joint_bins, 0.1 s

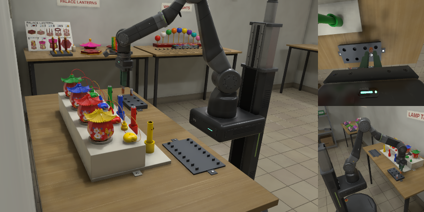R joints 23 34 84 1 61 -22, 493 -257 95, 2 0 -100, -2 -100 0, 13. Torso joints 365. Base. Camera 977 973 460, -46 -82 -34, -88 48 5

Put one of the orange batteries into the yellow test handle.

119 122 134 129 124 137 1 128 128 128 128
